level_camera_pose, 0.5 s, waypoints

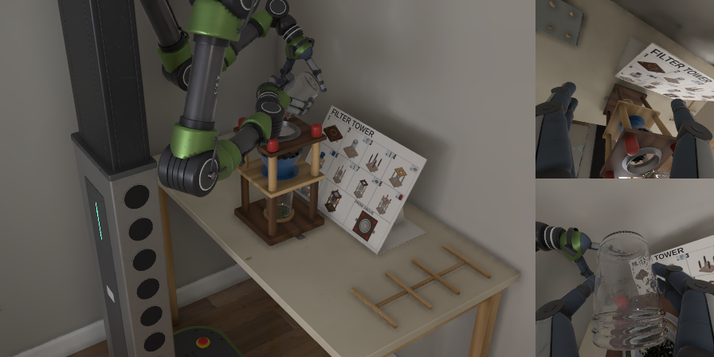R 78 763 1723, 55 25 79, 66 45 -60, 71, tips 0 -43 145, 12 44 146, -12 45 146. L 106 825 1918, 13 99 -11, 78 -17 -60, 126, tips 0 75 145, 12 -74 147, -12 -74 147. Base. Camera 1170, 0 52 86, 100 0 0
R519691681555525579566545440071t500500500i500500500m500500500 L527706730513599489578483440126t500500500i500500500m500500500 B500500500

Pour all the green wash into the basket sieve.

R525697684540562567547549427057t500533492i500471495m500471495 Li500499500
